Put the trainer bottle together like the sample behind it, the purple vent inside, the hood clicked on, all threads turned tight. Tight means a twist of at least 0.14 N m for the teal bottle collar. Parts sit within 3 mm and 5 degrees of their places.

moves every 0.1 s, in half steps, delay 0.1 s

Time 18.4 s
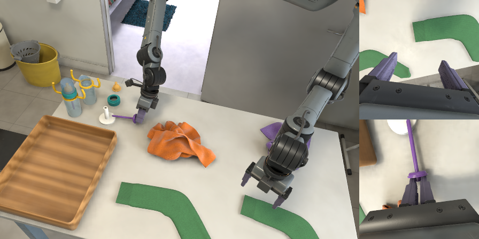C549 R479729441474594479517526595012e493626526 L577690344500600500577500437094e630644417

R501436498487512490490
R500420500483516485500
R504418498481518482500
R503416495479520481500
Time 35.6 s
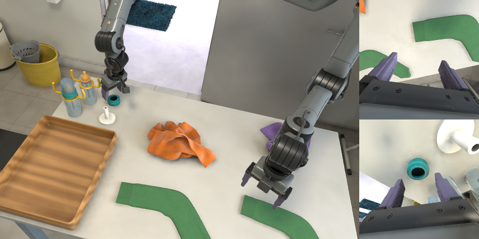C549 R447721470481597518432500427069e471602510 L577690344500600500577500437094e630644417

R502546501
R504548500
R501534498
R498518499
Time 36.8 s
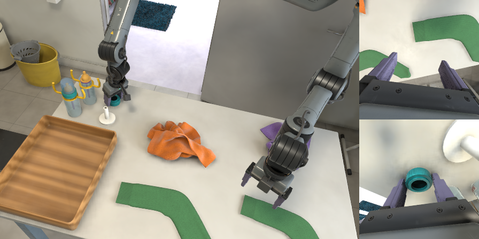C549 R448730470481597517432500427054e474607506 L577690344500600500577500437094e630644417

hold
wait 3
R505488499
R510476494
R515468490500502500500
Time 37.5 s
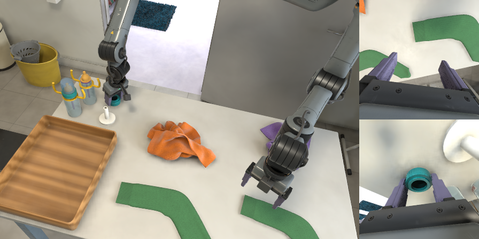C549 R449729469481597517432499427054e473606507 L577690344500600500577500437094e630644417

R520464491501506498500
R516446493501510498500
R505424499500516500500
R499406502500520500500
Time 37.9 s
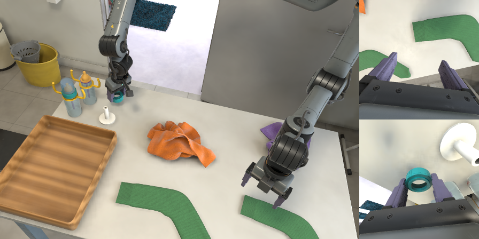C549 R452718468482597518428500431054e470600511 L577690344500600500577500437094e630644417

R496400502500522500500
R486402501500526500500
R471406501501528498500e481454505
R447422503501528498500e479446488
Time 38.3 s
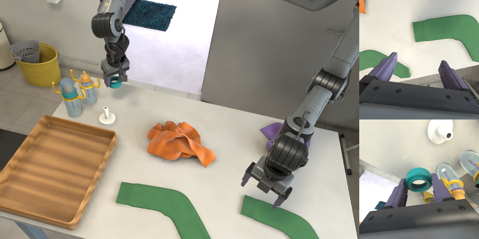C549 R450697468485597521416499445054e465590516 L577690344500600500577500437094e630644417

R424442503503528499500e482446475
R410466502502526501500e488462465
R410484502500522500500e495484462
R428496504500516500500
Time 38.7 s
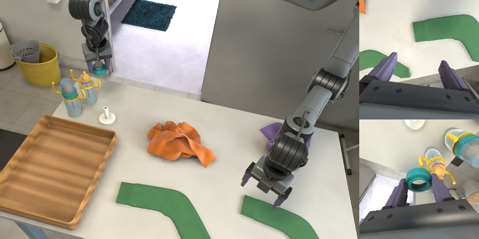C549 R433686469490597524407500463054e463582509 L577690344500600500577500437094e630644417

R450500503499510502500
R469500500499506502500
R483500501
R493500500
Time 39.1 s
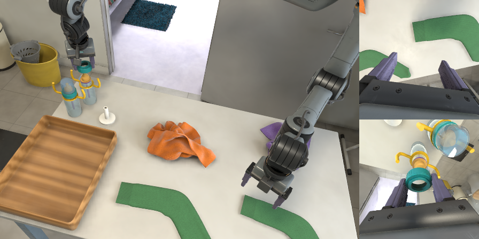C549 R423685469492597524405500470054e463583505 L577690344500600500577500437094e630644417

hold
hold
R500510500
R500520500
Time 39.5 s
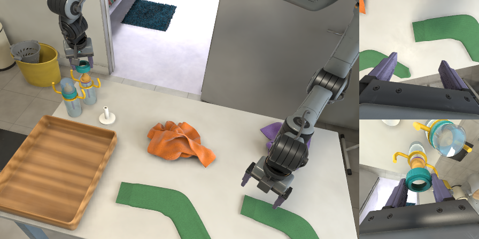C549 R422686469492597524405499470054e463583505 L577690344500600500577500437094e630644417

R501540498
R500554500
R503554499
R500544500
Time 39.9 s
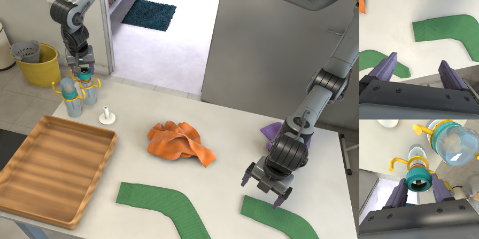C549 R422696469492597525405500470054e465589500 L577690344500600500577500437094e630644417

R498524499
hold
hold
hold
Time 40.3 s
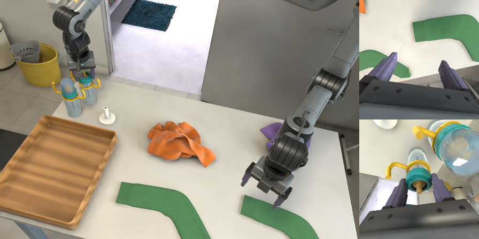C549 R422699469492597524405500470054e466590498 L577690344500600500577500437094e630644417

R500502500502500501500
hold
R500506500
R501508503
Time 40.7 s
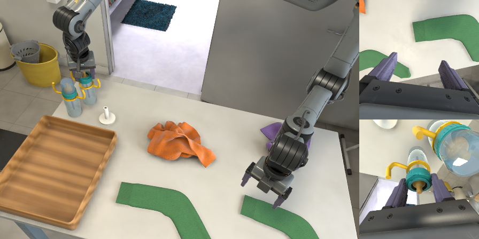C549 R422699469492597525405500470054e466591498 L577690344500600500577500437094e630644417

R501508503
hold
hold
R502502501
